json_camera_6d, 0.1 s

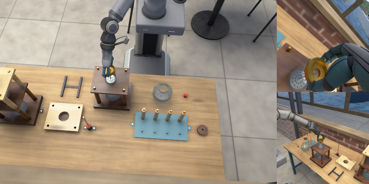R -141 -106 1061, -3 44 90, -23 87 -43, 52, tips 12 5 105, 17 69 105, 3 69 105. Base. Camera 1206, 3 -44 -90
{"arm": {"position": [-0.141, -0.106, 1.061], "rotation": [0.972, 0.222, -0.076, -0.233, 0.872, -0.431], "gripper": 0.052, "thumb": [0.012, 0.005, 0.105], "index": [0.017, 0.069, 0.105], "middle": [0.003, 0.069, 0.105]}, "base": [0.000, 0.000, 0.000]}

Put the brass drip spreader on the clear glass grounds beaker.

{"arm": {"position": [-0.141, -0.103, 1.068], "rotation": [0.972, 0.222, -0.076, -0.233, 0.872, -0.431], "gripper": 0.037, "thumb": [0.013, 0.026, 0.103], "index": [0.017, 0.055, 0.103], "middle": [0.003, 0.061, 0.104]}, "base": [0.000, 0.000, 0.000]}
